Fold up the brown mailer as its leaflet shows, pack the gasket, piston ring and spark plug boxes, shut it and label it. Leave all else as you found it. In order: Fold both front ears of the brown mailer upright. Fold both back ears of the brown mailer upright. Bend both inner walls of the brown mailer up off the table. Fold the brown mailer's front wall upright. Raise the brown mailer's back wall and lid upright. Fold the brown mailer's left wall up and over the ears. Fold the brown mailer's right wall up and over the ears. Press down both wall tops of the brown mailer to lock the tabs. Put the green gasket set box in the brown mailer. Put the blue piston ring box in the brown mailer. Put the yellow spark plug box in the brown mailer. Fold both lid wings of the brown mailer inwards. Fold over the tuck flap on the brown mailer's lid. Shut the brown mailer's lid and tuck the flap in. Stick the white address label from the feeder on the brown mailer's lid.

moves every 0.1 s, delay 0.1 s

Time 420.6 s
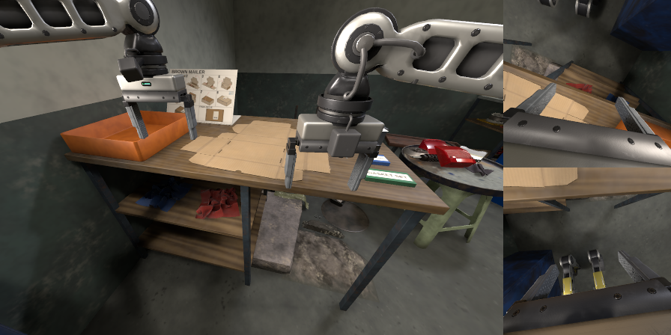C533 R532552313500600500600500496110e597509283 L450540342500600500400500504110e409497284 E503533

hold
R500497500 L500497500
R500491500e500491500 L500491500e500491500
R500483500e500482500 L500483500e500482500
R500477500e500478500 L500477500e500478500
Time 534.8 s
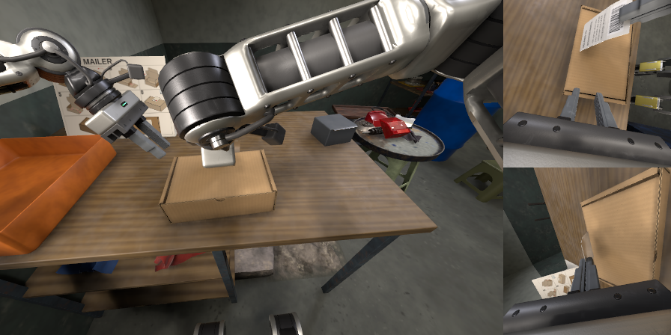C542 R483554327489568572511573433000e558501304 L449560330549587506512500401028e383517265 E495542

R501516491e495502501 L522503500501499500500
R502515489 L522503500501499500500
R502516489 L522503500501499500500
R501517490501500501500 L522503501501498500500
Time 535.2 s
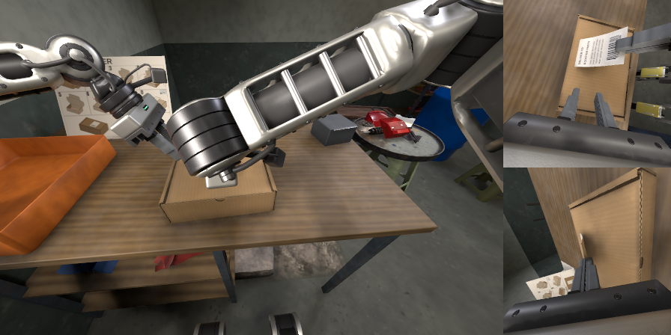C542 R484561323489568572511573433000e556503305 L459562330549587508513501401028e386516269 E495542

R501517491502500501500 L523504501
R501515493503500500500 L530508502501499500500
R501514495503500500500 L538511504e521497521
R501514496504500500500 L539512505e524496522
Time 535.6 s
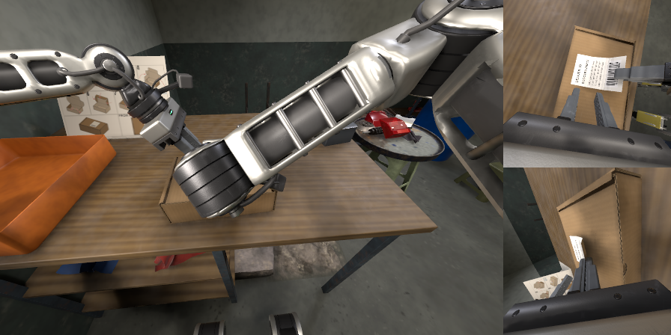C542 R484568320488566575511576435000e553506306 L471565331549587510515503401028e391515274 E495542

R501512497504500500500 L535512505e522499519
R500507498 L524513503e517501514
L513515502
L505516502
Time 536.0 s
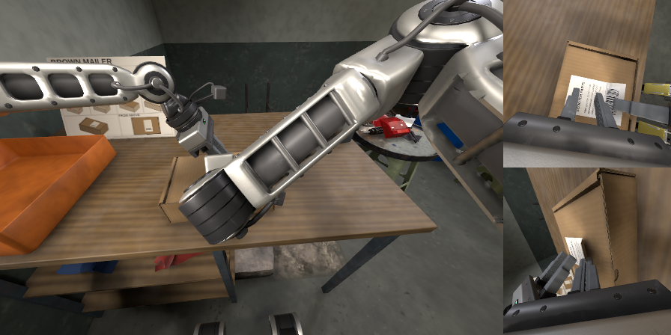C542 R484572319488562578510579439000e549509307 L484571333549587510515503401028e400514283 E495542

R500502500500500500514 L501515501
L499509500
R500501500499500500500
hold
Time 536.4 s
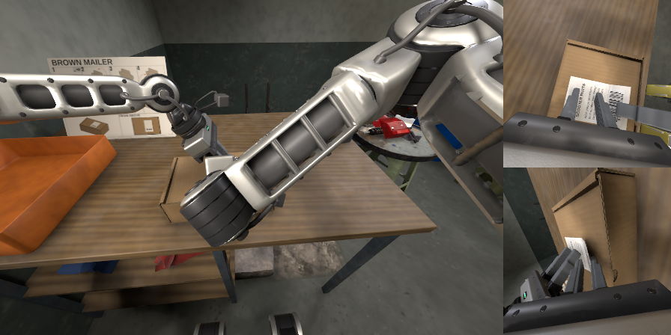C542 R484572319488561578510579440014e549509307 L485574333549586510515503401029e401516284 E495542

hold
hold
R502495493496500499511
R503489486493500499523
R502484485491500499500
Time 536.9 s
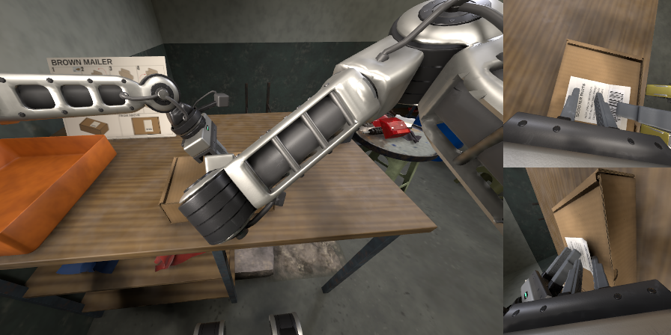C542 R485571318488563577510577438025e550508307 L485574333550586510515503401028e401516284 E495542

R501479489489500498513
R501474493487500498500
R504473496486500498506 L499507499
R521481502487497497500 L500498497
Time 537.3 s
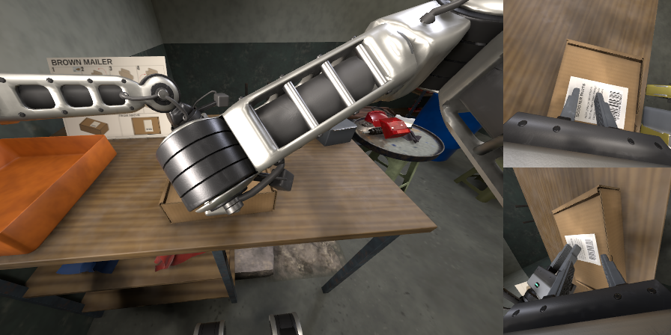C542 R485562312490575565512566426050e555504306 L485574333550586510515503401028e401516284 E495542

R539492508489493497506 L500489493
R548497511491491497500 L503486485
R549498510491491497506 L503492478
R548498510490491497500 L502497477
